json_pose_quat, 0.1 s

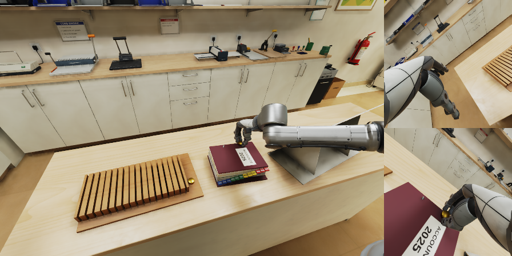R 618 -350 84, 0 0 -100, 100 8 0, 17, tips 16 33 134, 26 66 135, 6 66 135, -11 47 60. L 429 499 378, 0 0 -100, -100 -1 0, 104, tips 9 10 133, 25 -112 135, 6 -113 135, -11 -113 131. Base. Head -12 38. Camera 139 -17 586, 77 -17 -62, -21 -98 0
{"right": {"position": [0.618, -0.350, 0.084], "rotation": [0.002, -0.676, -0.736, 0.002], "gripper": 0.017, "thumb": [0.016, 0.033, 0.134], "index": [0.026, 0.066, 0.135], "middle": [0.006, 0.066, 0.135], "ring": [-0.011, 0.047, 0.060]}, "left": {"position": [0.429, 0.499, 0.378], "rotation": [0.002, 0.709, -0.705, 0.000], "gripper": 0.104, "thumb": [0.009, 0.010, 0.133], "index": [0.025, -0.112, 0.135], "middle": [0.006, -0.113, 0.135], "ring": [-0.011, -0.113, 0.131]}, "base": [0.000, 0.000, 0.000], "head": [-0.211, 0.662]}

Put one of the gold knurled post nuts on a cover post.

{"right": {"position": [0.619, -0.349, 0.085], "rotation": [0.000, -0.801, -0.598, 0.001], "gripper": 0.002, "thumb": [0.015, 0.050, 0.129], "index": [0.023, 0.052, 0.131], "middle": [0.007, 0.060, 0.133], "ring": [-0.011, 0.046, 0.061]}, "head": [-0.212, 0.662]}
